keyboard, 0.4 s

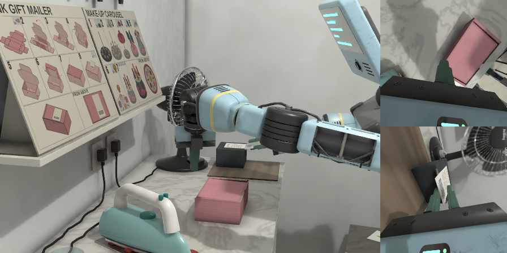R 252 467 1966, -94 26 20, -25 -97 5, 17. L 16 407 1434, -2 97 25, 99 -2 14, 0. Base. Camera 558, 0 20 98, 100 -1 0

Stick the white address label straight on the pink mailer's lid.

R> r9 x17
